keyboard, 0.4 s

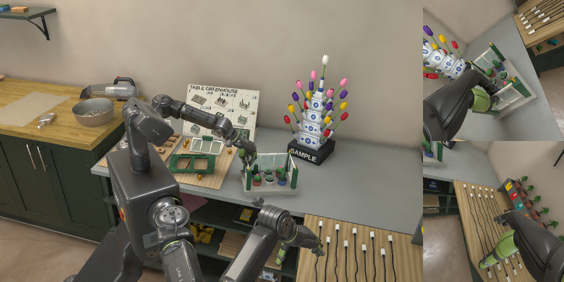R 232 811 682, 0 100 0, 89 0 45, 96, tips 15 -12 123, 21 106 124, 4 106 125, -13 107 122, -28 104 102. L 156 936 1308, 6 100 0, -100 6 -3, 0, tips 15 -38 124, 23 -53 126, 6 -53 124, -10 -43 56, -22 -42 51. Base. Camera 1065, -1 53 85, 100 1 0

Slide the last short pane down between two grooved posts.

L> z7 thumb -2 17 4 index 2 -12 3 middle 0 -11 3
